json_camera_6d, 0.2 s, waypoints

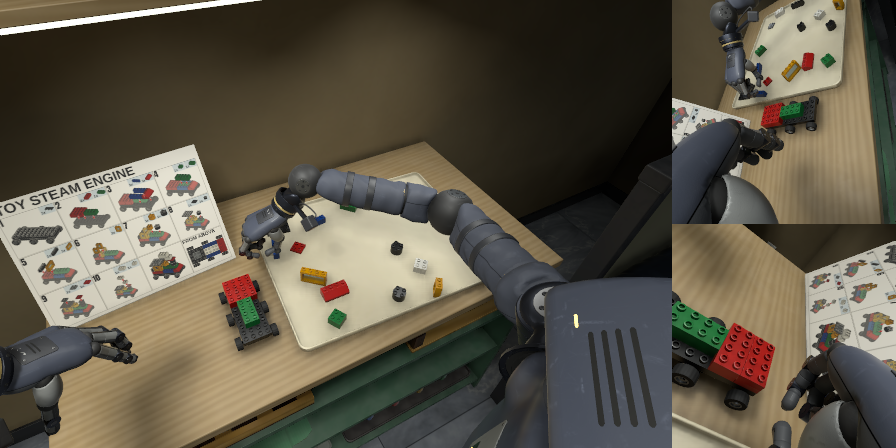R -174 77 961, -8 72 69, -94 17 -28, 3, tips 18 33 106, 18 59 107, 6 44 74, -10 40 66, -21 39 60. L -335 226 562, -2 71 71, -53 59 -60, 96, tips 15 12 123, 21 -106 124, 4 -106 125, -13 -107 122, -28 -104 102. Base. Camera 818, 2 -71 -71
{"right": {"position": [-0.174, 0.077, 0.961], "rotation": [0.321, 0.674, -0.666, -0.944, 0.169, -0.284], "gripper": 0.003, "thumb": [0.018, 0.033, 0.106], "index": [0.018, 0.059, 0.107], "middle": [0.006, 0.044, 0.074], "ring": [-0.010, 0.040, 0.066], "little": [-0.021, 0.039, 0.060]}, "left": {"position": [-0.335, 0.226, 0.562], "rotation": [0.846, 0.387, -0.367, -0.533, 0.592, -0.604], "gripper": 0.096, "thumb": [0.015, 0.012, 0.123], "index": [0.021, -0.106, 0.124], "middle": [0.004, -0.106, 0.125], "ring": [-0.013, -0.107, 0.122], "little": [-0.028, -0.104, 0.102]}, "base": [0.000, 0.000, 0.000]}

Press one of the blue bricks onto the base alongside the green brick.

{"right": {"position": [-0.166, 0.046, 1.002], "rotation": [0.256, 0.690, -0.677, -0.964, 0.131, -0.231], "gripper": 0.002, "thumb": [0.018, 0.034, 0.105], "index": [0.019, 0.057, 0.106], "middle": [0.006, 0.044, 0.074], "ring": [-0.010, 0.040, 0.065], "little": [-0.021, 0.039, 0.059]}, "left": {"position": [-0.335, 0.226, 0.562], "rotation": [0.846, 0.387, -0.367, -0.533, 0.592, -0.604], "gripper": 0.096, "thumb": [0.015, 0.012, 0.123], "index": [0.021, -0.106, 0.124], "middle": [0.004, -0.106, 0.125], "ring": [-0.013, -0.107, 0.122], "little": [-0.028, -0.104, 0.102]}, "base": [0.000, 0.000, 0.000]}
